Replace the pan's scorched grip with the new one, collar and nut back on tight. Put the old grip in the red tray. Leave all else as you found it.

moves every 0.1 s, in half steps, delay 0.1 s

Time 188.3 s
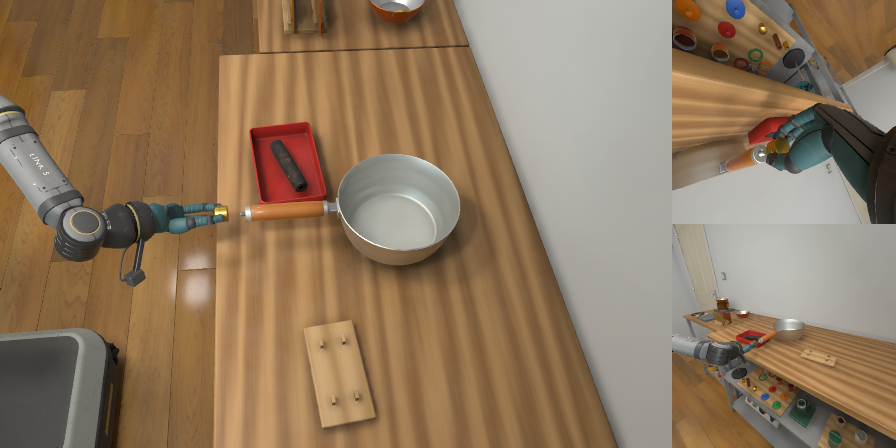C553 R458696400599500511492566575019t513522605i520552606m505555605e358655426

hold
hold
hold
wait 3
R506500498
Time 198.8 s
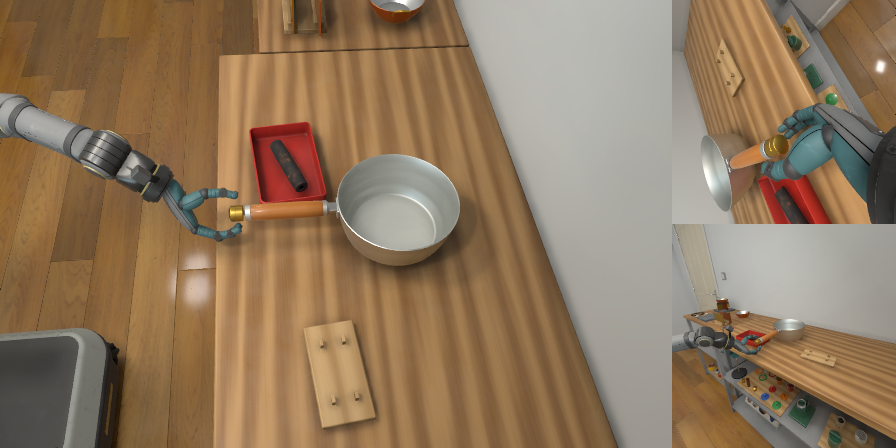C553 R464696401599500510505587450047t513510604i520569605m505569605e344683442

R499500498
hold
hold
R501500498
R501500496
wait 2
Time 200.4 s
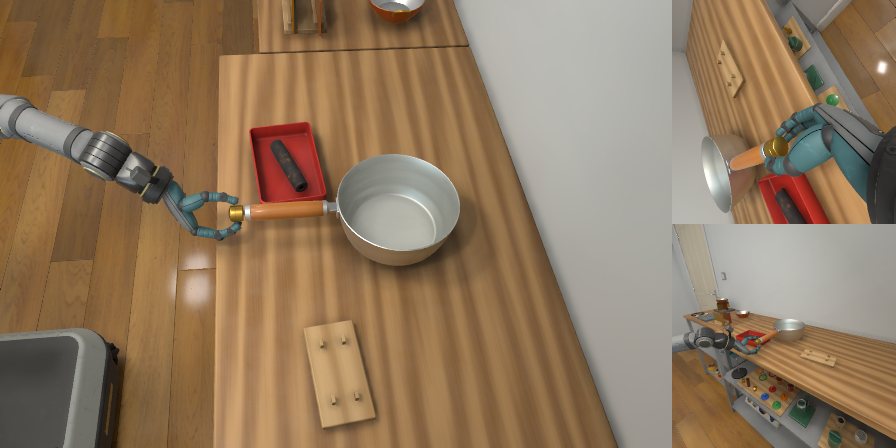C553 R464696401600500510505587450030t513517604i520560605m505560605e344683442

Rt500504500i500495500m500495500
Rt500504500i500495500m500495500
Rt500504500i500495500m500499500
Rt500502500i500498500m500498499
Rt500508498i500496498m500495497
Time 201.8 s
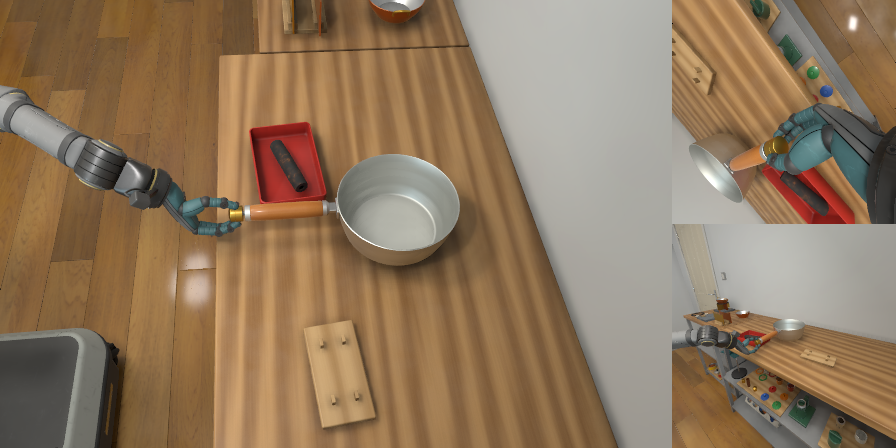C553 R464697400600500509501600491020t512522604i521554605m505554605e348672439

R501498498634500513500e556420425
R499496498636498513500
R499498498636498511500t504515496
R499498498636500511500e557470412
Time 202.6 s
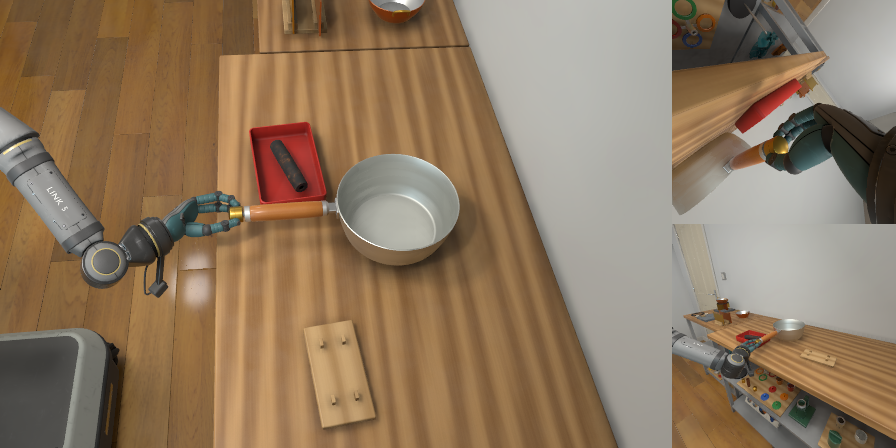C553 R464697400600500509491503600020t513522604i521554605m505554605e367653412

R499500498636500511500
R499502498636500511500
R499502498636500513500
R499502498634500513500
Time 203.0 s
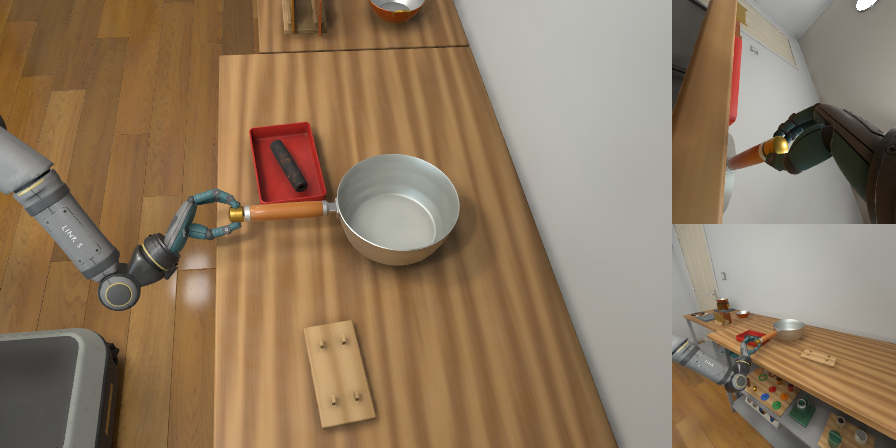C553 R464696400600500509493428569020t513522604i521554605m505554605e373656402

R500502500634500513500
R500500500634500511500
R500500500634500511500
R500500500634500511500
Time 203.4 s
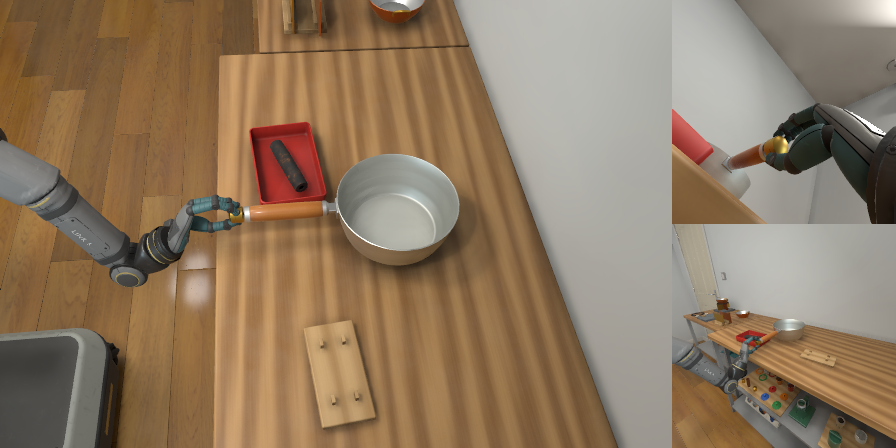C553 R464697400600500509501400494020t513522604i521554605m505554605e375657395

R501500502634500511500
R499500502636500513500
R501500502636500513500
R498500501634500511500
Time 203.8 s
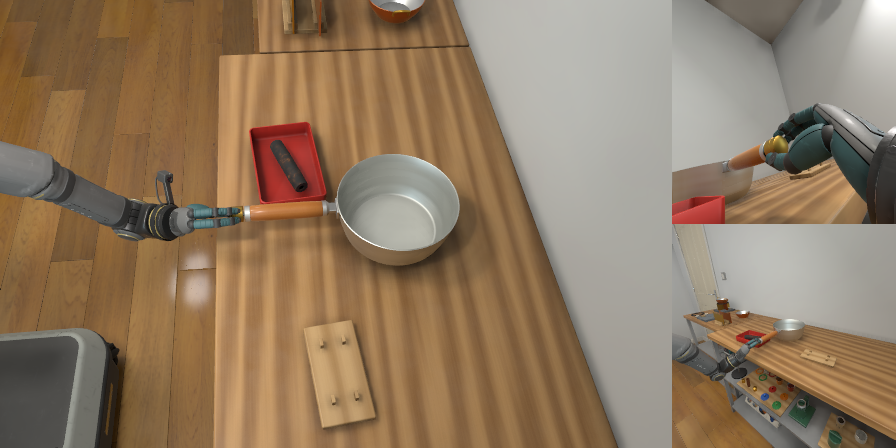C553 R464697400600500509507436423020t514522604i521554605m505554605e375653390

R500498500634500511500
R500498500634500511500
R500498500634500511500
R500498500634500513500
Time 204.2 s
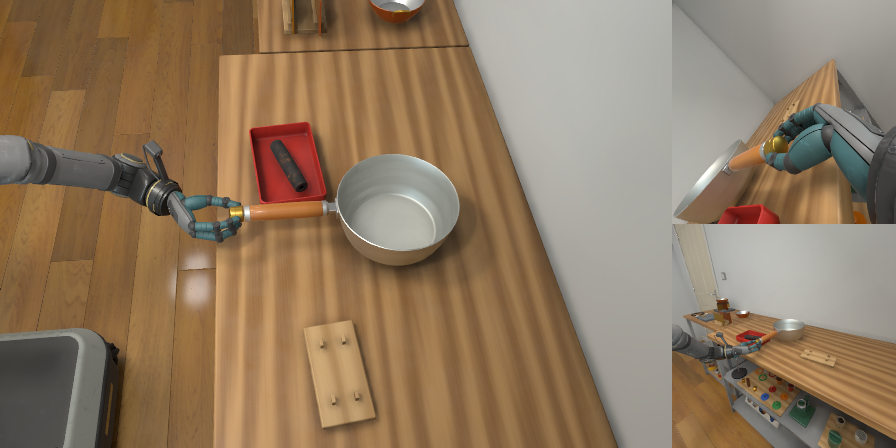C553 R464697400600500509509514401020t514522604i521554605m505554605e371646382

R499498498634498513500
R499498498634498513500
R499498498630500513500
R499498498612500509500e466500422
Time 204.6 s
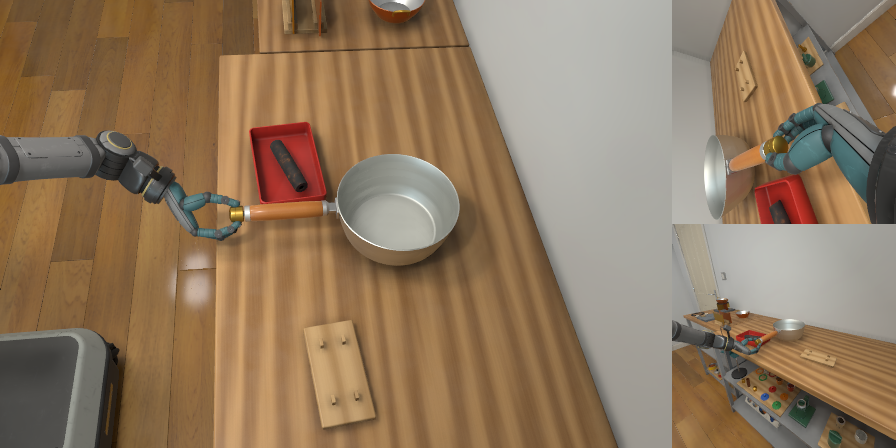C553 R464697400600500510505582443020t514522604i521554605m505554605e363639369

R499498498587500508500t502516495i498492497m500493498
R499498498551498505500
R499498498523498502500
hold
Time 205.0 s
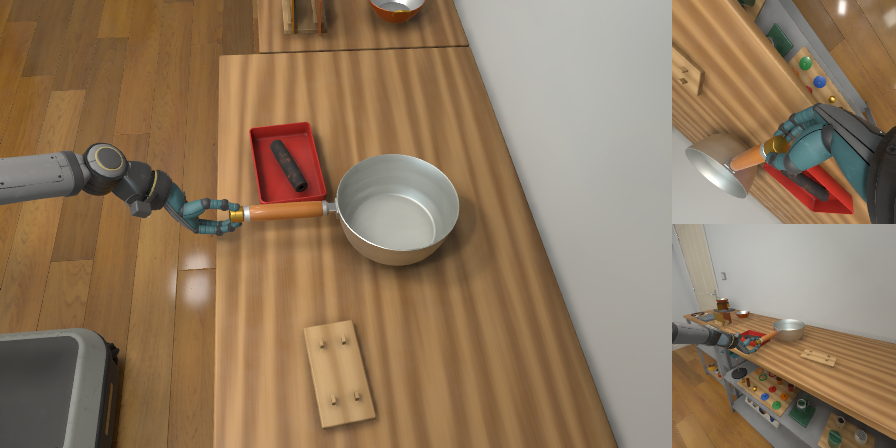C553 R464696400600500509500600498019t514523604i520555605m506554605e359639358

hold
hold
R499500498498500501500t502511497i498493498m500494498
R499500498496500499500t500504499i499498499m500498499
R499500498494500500500t500499500i500501500m500501500
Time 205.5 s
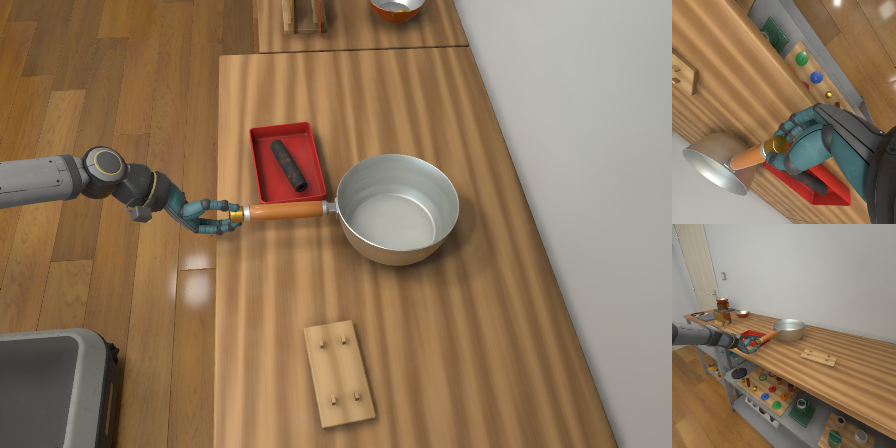C553 R464696400599500510500600500020t514522604i520555605m506554606e358639357

R499500498489500499500t500499500i500501500m500501500
R499500498481500497500t500499500i500502500m500502500
R500500500468500496500t500498500i500502500m500503500
R500500500447500496500t500495500i500506500m500507500
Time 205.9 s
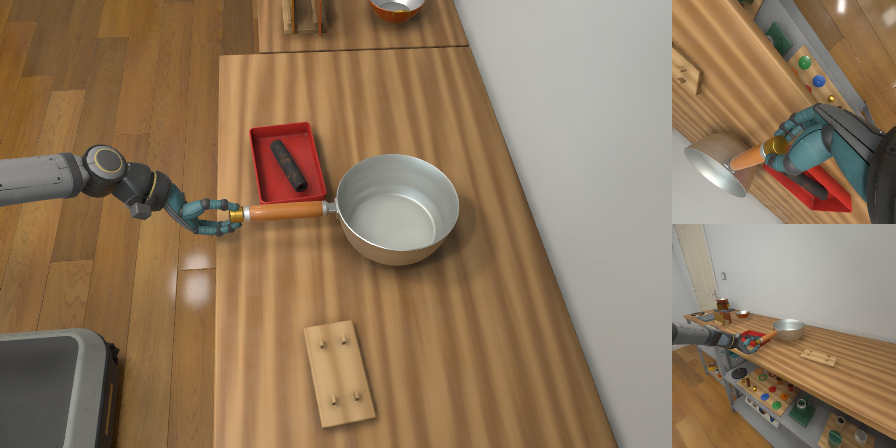C553 R464696400599500510501600494024t514520604i520557605m506556606e359639358

R500498500428500495500t499488500i500511500m500512500
R500498500402500491500i500510500
R502498499383502488500t499494500e538516573
R500498500370502487500
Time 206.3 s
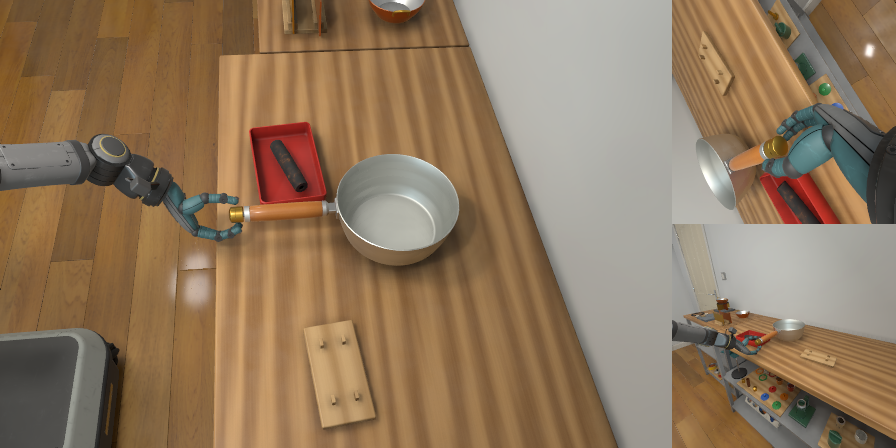C553 R464697400599500511504590456043t513511604i520566605m506567606e362638367

R500500500366502487500
R500500500366500487500
R500500500368500486500
R500500500368500486500
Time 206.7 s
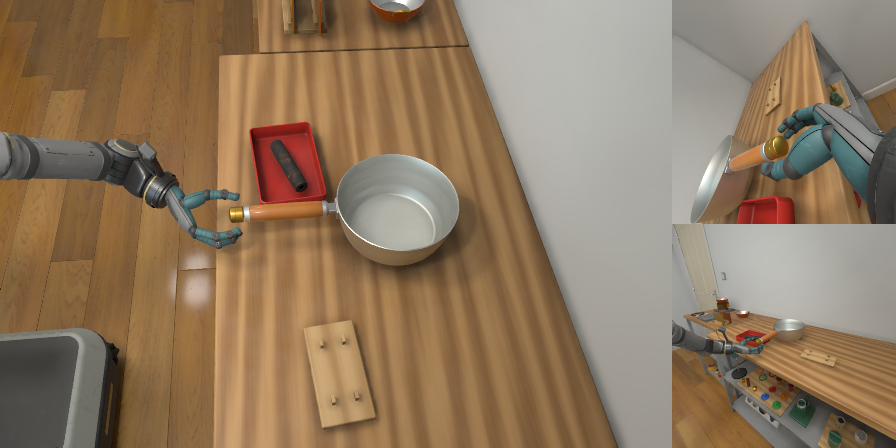C553 R464696400599500510510530405047t513509604i520569605m506569606e369643380

R500500500368500486500
R500500500366500487500
R499500498368500488500
R499500498368500488500
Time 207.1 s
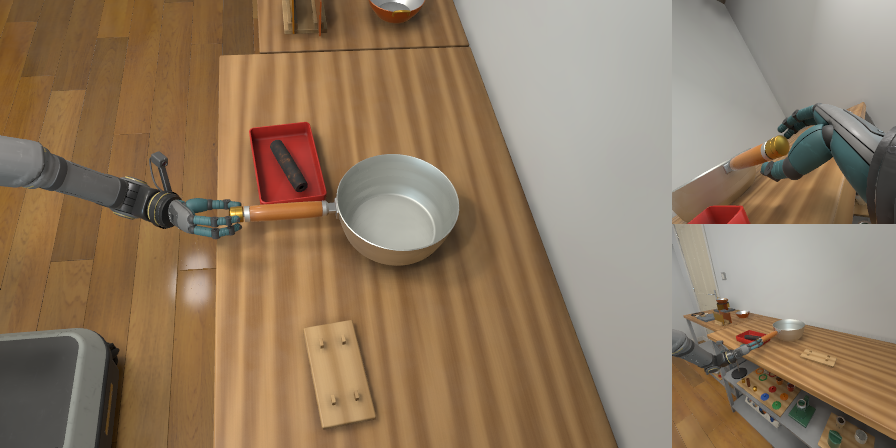C553 R464696400599500510509451413047t513509604i520569605m506569606e373651390

R499500498368500486500
R499500498368500486500
R499500498368500486500
R499500498368500488500
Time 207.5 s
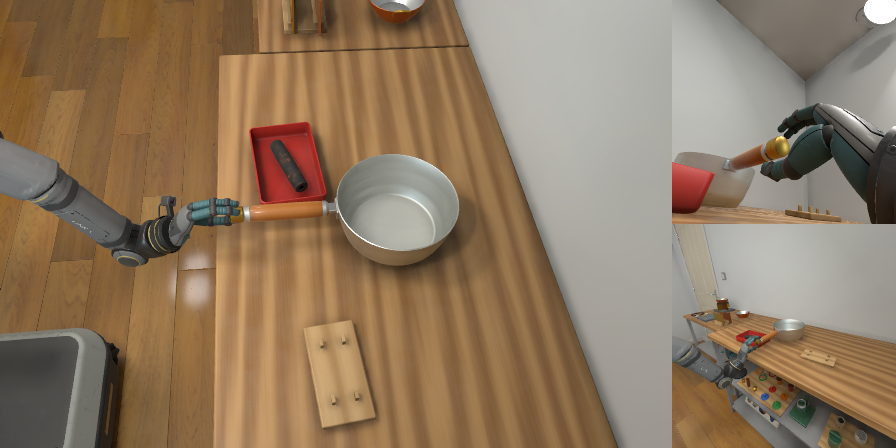C553 R464696400599500510503403476047t513509604i520569605m506569606e375657396

R499500498368500488500
R501500496368500488500
R501498498368500486500
R501498498366500487500
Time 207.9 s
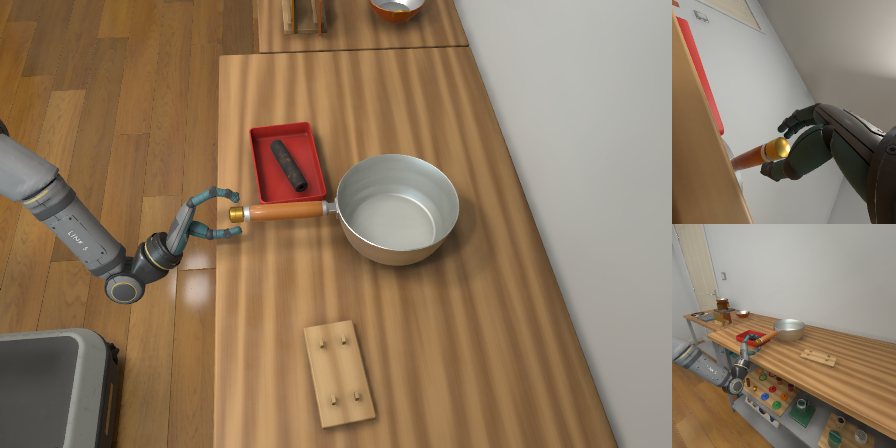C553 R464697400599500510495416554047t513509604i520569605m506569606e374657401

R499498498366500487500
R499498496368500488500
R499498496368500488500
R499498498368500488500e456498574
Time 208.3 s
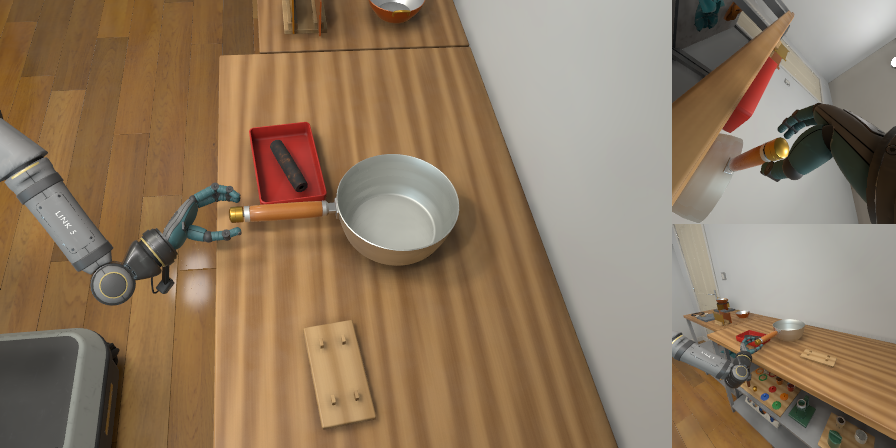C553 R464697400599500510490483598047t513509604i520569605m506569606e369654409

R499498498368500486500
R499498498368500486500
R501498498368500486500e443542588
R501498498368502486500
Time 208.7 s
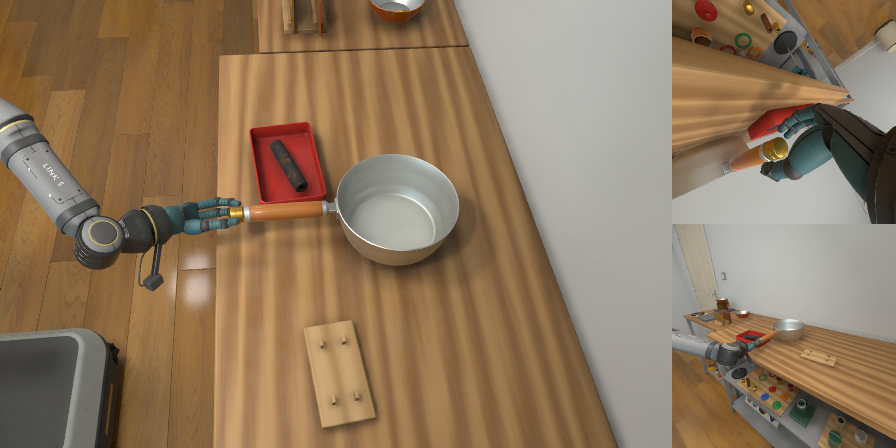C553 R464697400599500511491560580047t513509604i520569605m506569606e361655422

R500498500368502486500
R500498500368502486500e443594571
R500500500370502487500
R502500499387502487500
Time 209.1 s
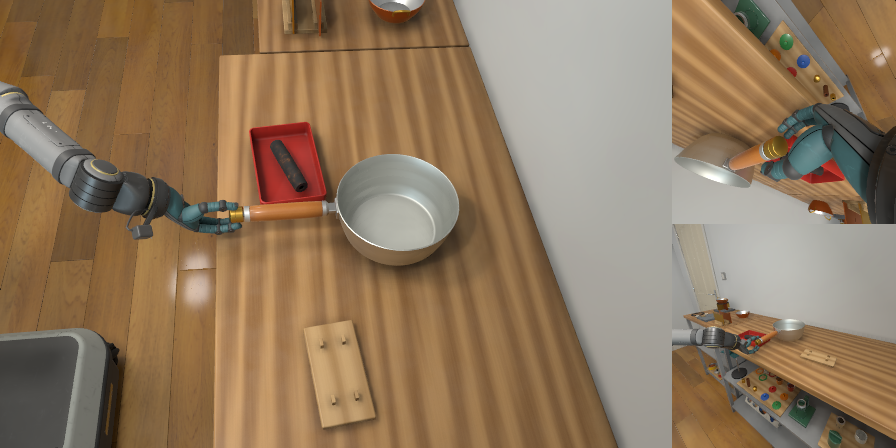C553 R464696400599500511499599511047t513509604i520569605m506569606e351666436

R500500500408500490500
R499502498445500494500e481558513
R499502498
R501502498494502500500
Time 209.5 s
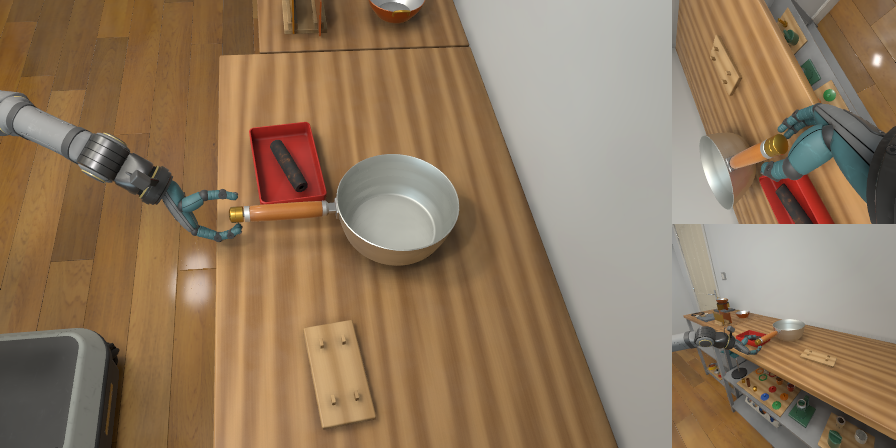C553 R464696401599500512506588453047t513509604i520569605m506569606e344681442

R501500498
hold
hold
hold
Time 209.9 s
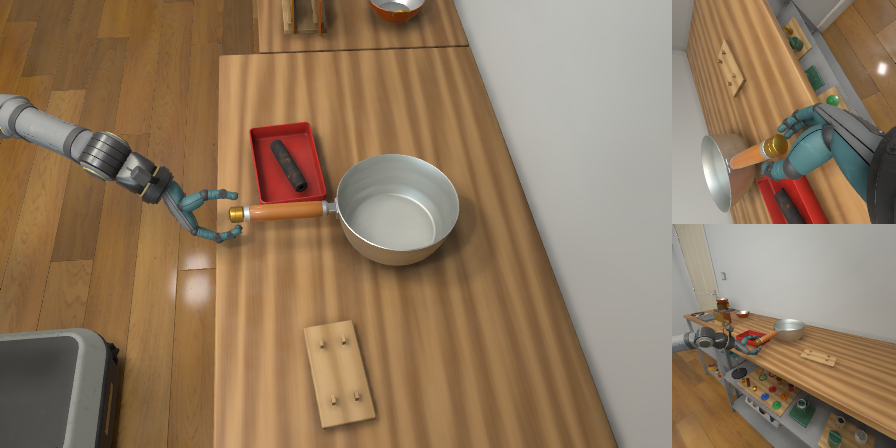C553 R464696400599500511505586450047t513509604i520569605m506569606e344683442

hold
R501502496
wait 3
Rt500504500i500497500m500497499
Rt500506500i500495500m500494499
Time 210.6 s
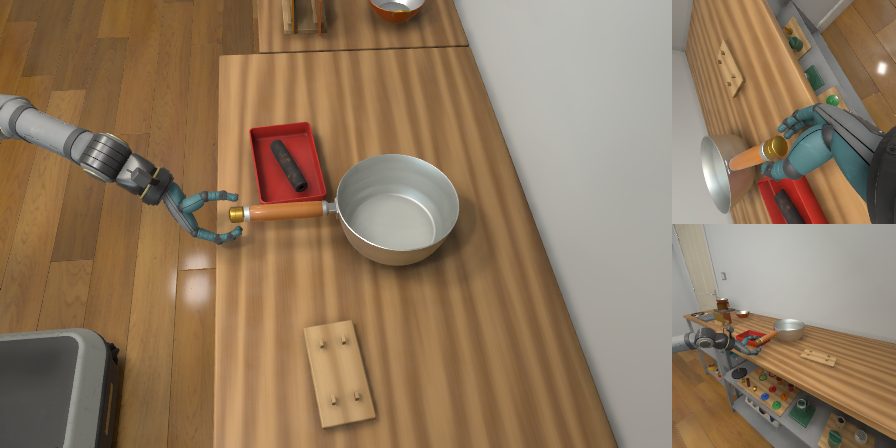C553 R464697400599500511505587450047t513509604i520569605m506569606e344683442

Ri500495500m500495500
Rt500505500i500495500m500495500
Rt500504500i500495500m500495500
Rt500504500i500495500m500495500
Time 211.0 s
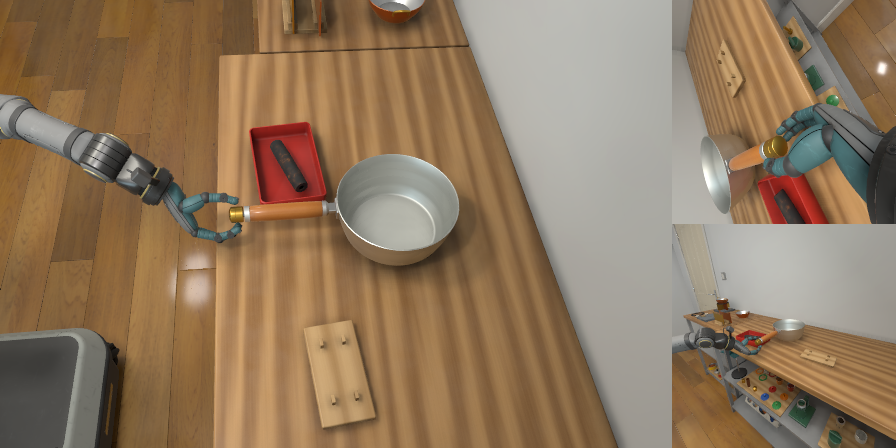C553 R464697400599500511505587450035t513516604i520563605m506563605e344683442

Rt500504500i500495500m500495500
Rt500504500i500495500m500495500
Rt500504500i500495500m500495500
Rt500504500i500495500m500495500
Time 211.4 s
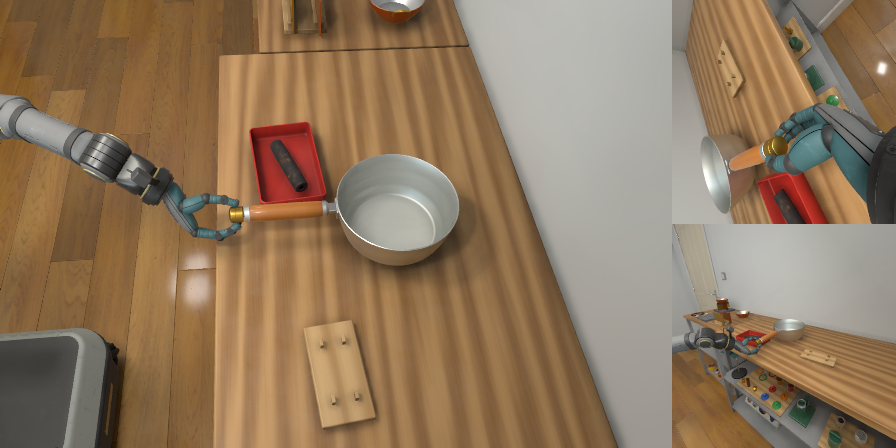C553 R464697400599500511505587450024t513520604i520557605m506557605e344683442

Rt500499500i499500500m500495500
Rt500505499i499498499m500498499
Rt501512497i499495498m499496498
Rt501513497
R500498500502500499500
R499498498515500500500t501512497i499494499m500495498
R499498498530500502500
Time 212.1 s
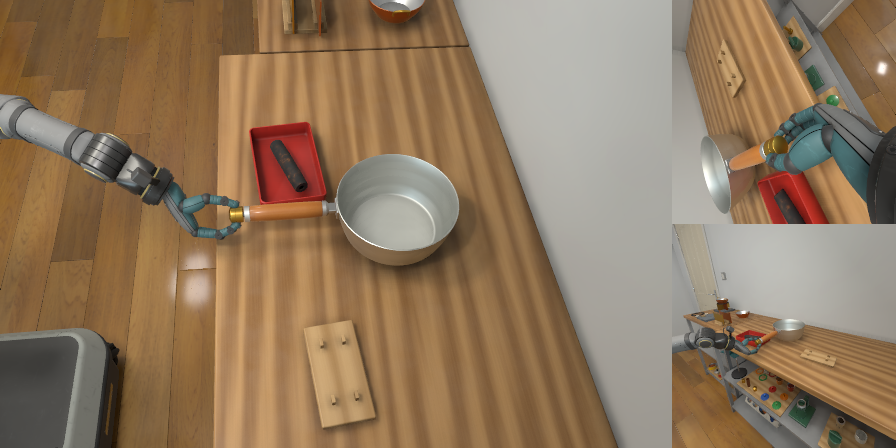C553 R464697400599500511505587450020t513522604i520555605m505554605e344683442

R499500496553500506500i499493498
R501500498575500509500m500494498
R501500498600500510500e538412463
R501498498619500511500t502513497
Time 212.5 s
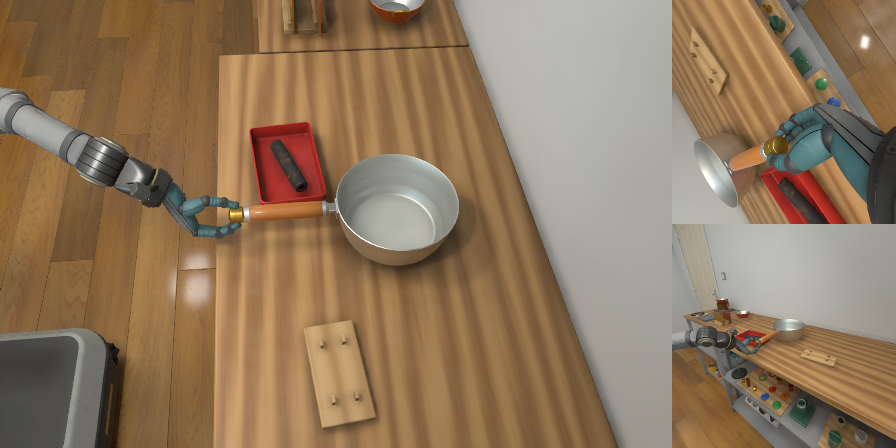C553 R464697400599500511503597475020t512522604i520555605m505554605e347675440

R501498496630500513500t502515496i499493498e554412432
R499496498634498513500t502516495i499492498m500493497
R501498498634498513500
R501496498634498513500t503516496e556454410
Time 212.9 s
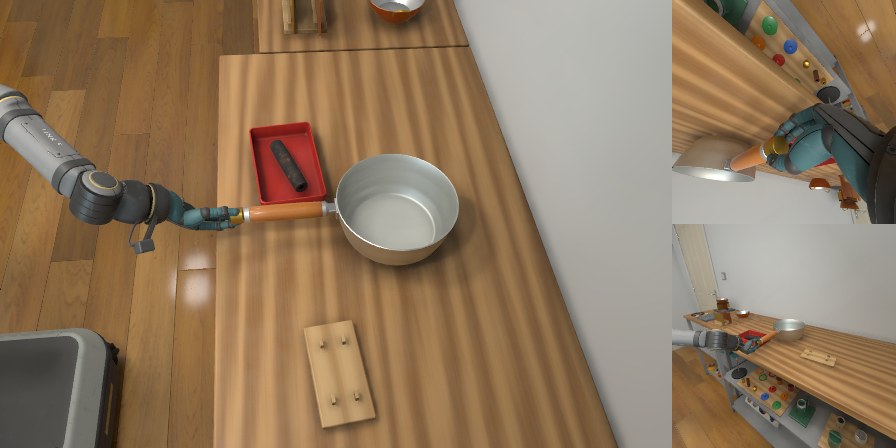C553 R464697400600500510495588548020t512522604i520554605m505554605e355660430

R501498496634500513500
R499498496632498514500
R499500496632498514500
R499500498634498513500e543514430
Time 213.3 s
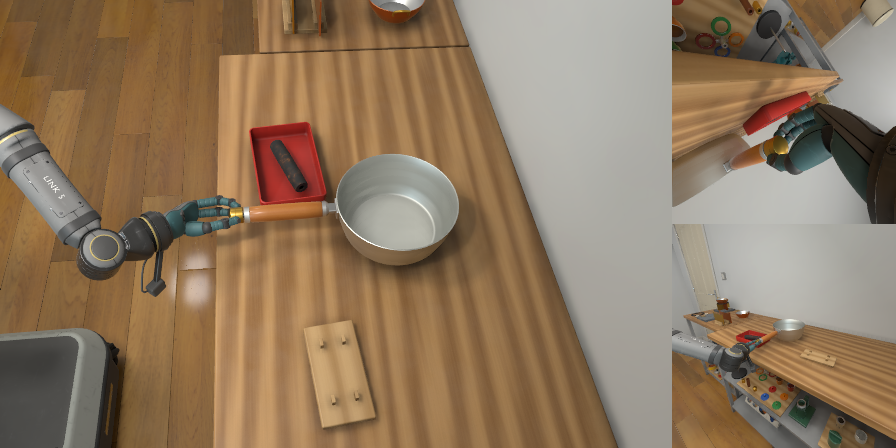C553 R464696400599500510490525596020t512522604i521554605m505554605e365653414

R499502498634500513500
R499502498634500513500
R499502498632500514500
R499502498632500514500
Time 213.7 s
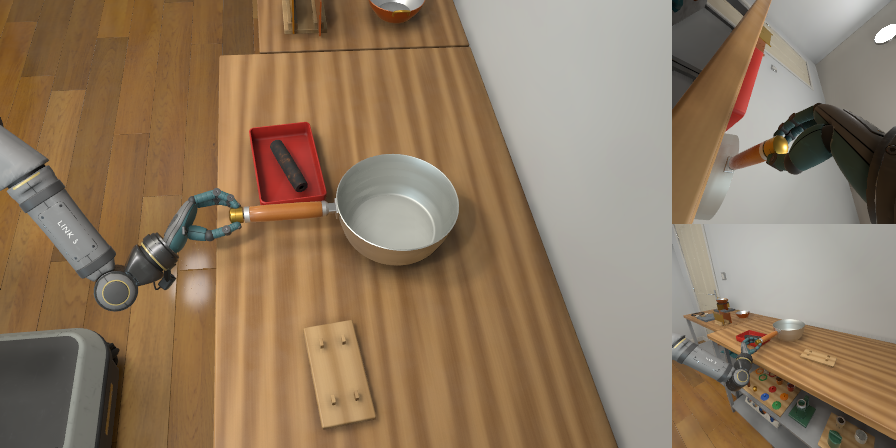C553 R464696400599500510491447584020t512522604i521554605m505554605e372655403

R499502498632500514500
R500502500632500514500
R500502500632500512500
R501502502632500512500
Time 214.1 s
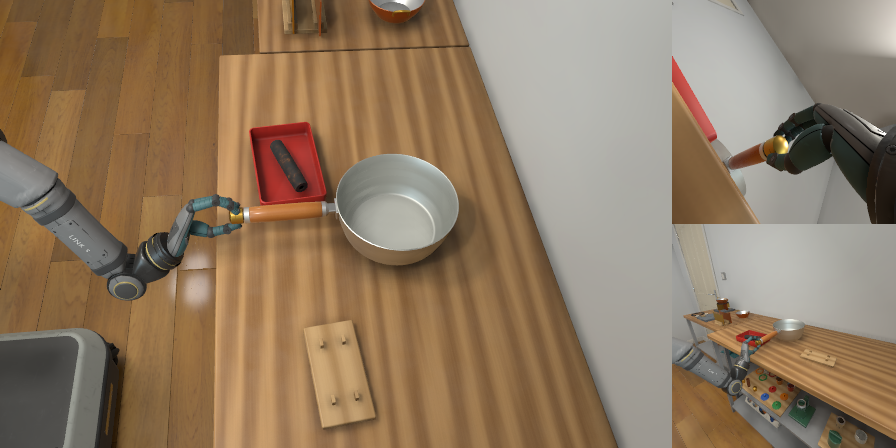C553 R464697399599501510499402519019t512522604i521554605m505554605e375657396

R500502500632500512500
R501500502632500514500
R501500502632500514500t504516495
R501500502632500514500
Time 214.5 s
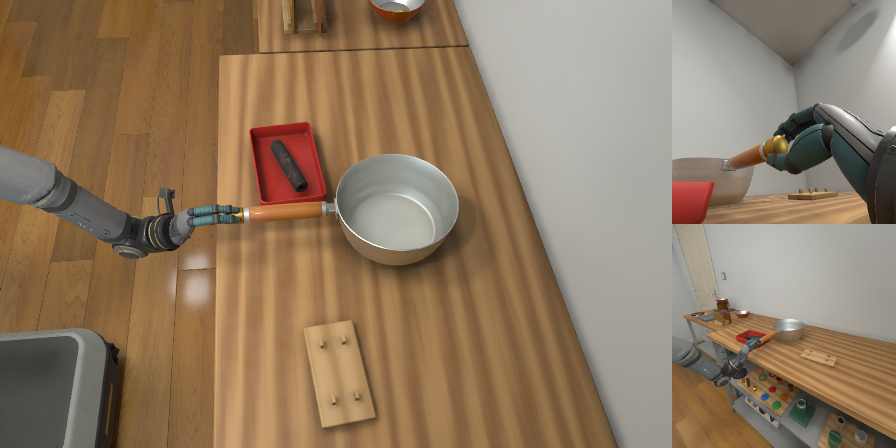C553 R464697399599500510506419442019t512522604i521554605m505554605e375656391

R501500502632500514500
R500500500632500514500
R500498500632500514500
R500498500632500512500
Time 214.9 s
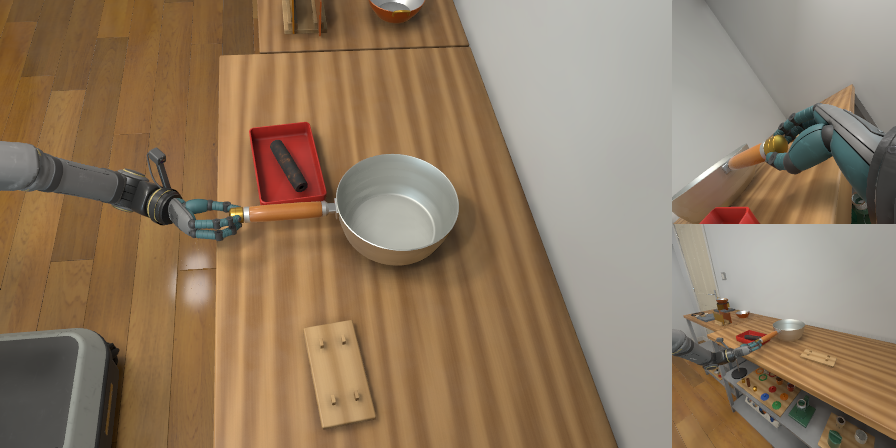C553 R464697400599500510510487401019t514522604i521555605m505554605e372649384

R498498501632500512500
R498498501632500514500
R500498500632498514500
R500496500628498513500
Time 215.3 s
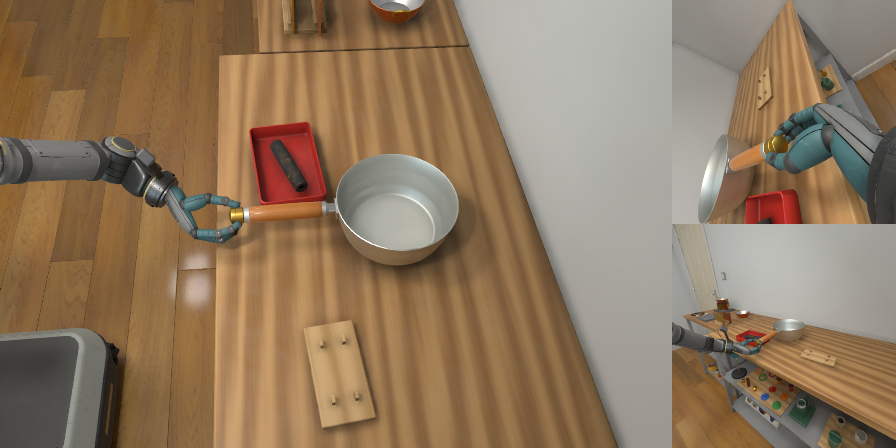C553 R464697400599500510508563423019t514522604i521555605m505554605e366641373

R499496498611500511500e466494426
R499496498586500510500
R499498498551500505500t501515496i498491497
hold
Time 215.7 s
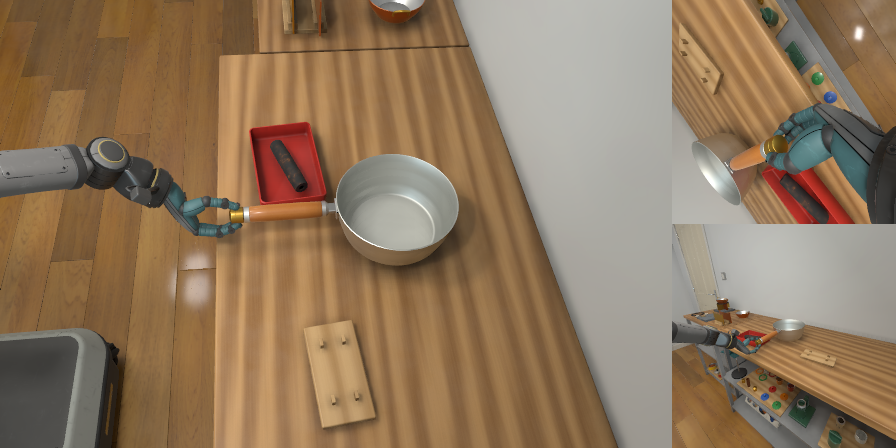C553 R464696400599500510502598481019t514523604i521555605m505554605e359639361

hold
R499500498500498500500
hold
hold
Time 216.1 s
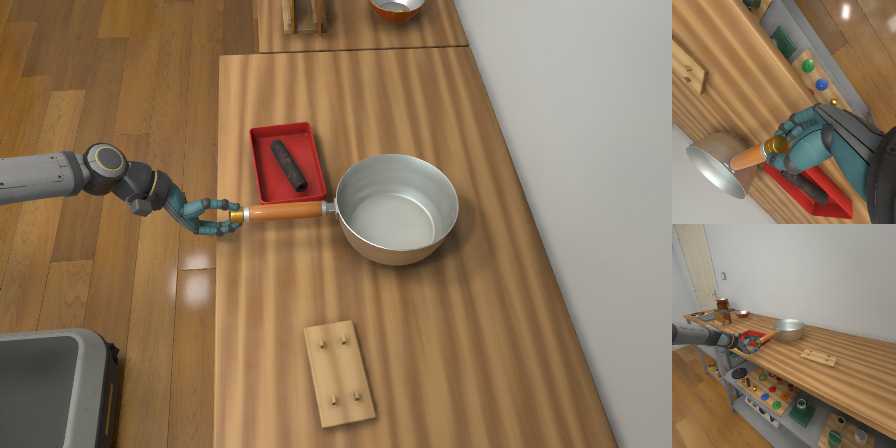C553 R464696400599500510501600491019t513522604i520555605m505554605e358640359

Rt502511497i499493498m500495498
R499500498498500501500t501504499i499498499m500498499
R499500498494500500500t500499500i500501500m500501500
R499500498489500499500t500499500i500501500m500501500
R499498498479500498500t500499500i500502500m500502500
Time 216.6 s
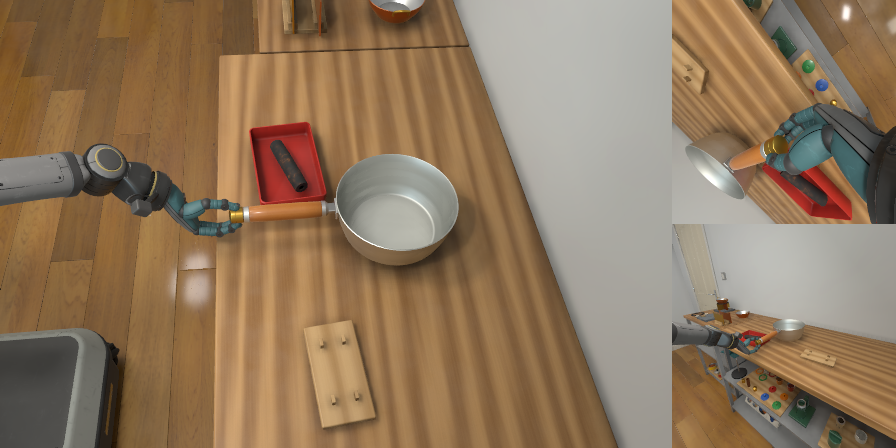C553 R464697400599500511501600490022t513521604i520556605m505555605e358639359

R501498498468500496500t500498500i500502500m500503500
R500498500447500494500t500495500i500506500m500507500
R502500499428500493500t500490500i500510500m500514500
R500500500404500491500t500491500i500510500m500511500
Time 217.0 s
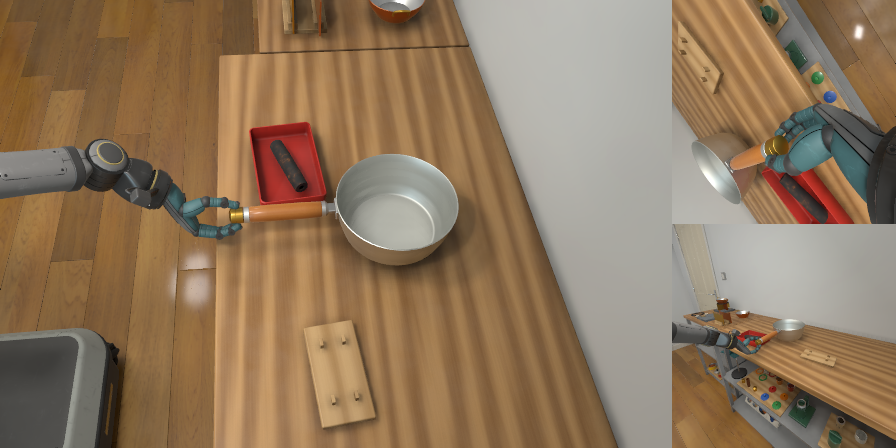C553 R464696400599500511503596472028t513519604i520559605m505559605e360639362

R500500500385502488500
R500500500374502486500e542530571
R500498500370500486500
R500498500368500486500
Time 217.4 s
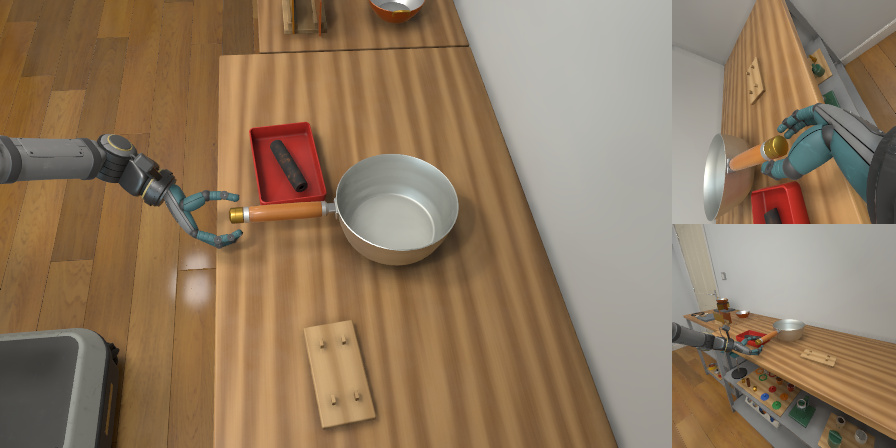C553 R464697400599500511509560420046t513510604i521568605m505569605e365641374

R500500500368500486500
R500500500370500486500
R500500500370500486500
R499500498370500486500
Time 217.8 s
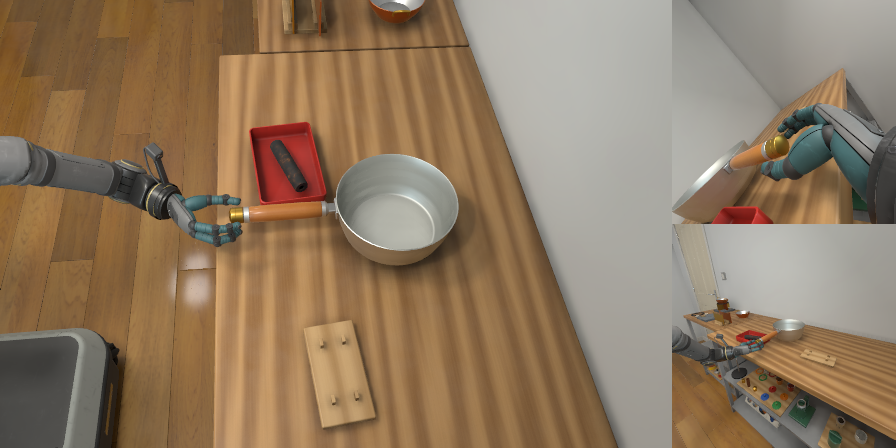C553 R464696400599501511511483402047t513510604i521569605m505570605e371648385

R499500498370500486500
R499500498370500486500
R499500498370500486500
R499500498370500486500
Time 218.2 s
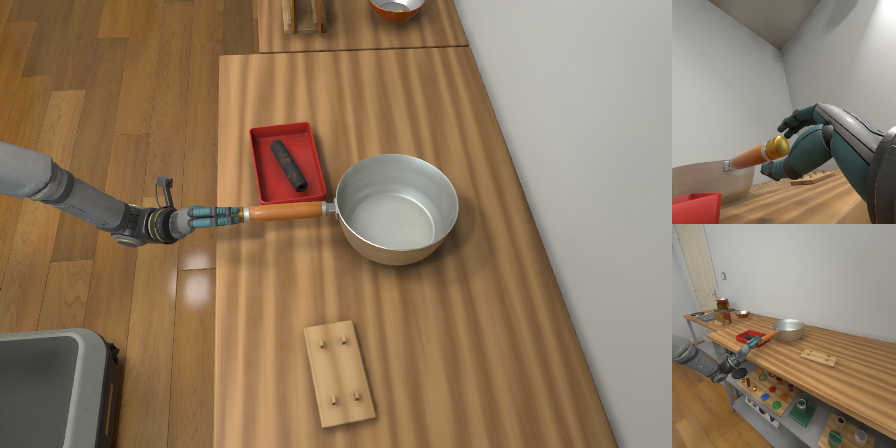C553 R464696400599501511507417445047t513510604i521569605m505570605e374655392

R499500498370500486500
R499500498370500486500
R499500498370500486500
R499500498370500487500
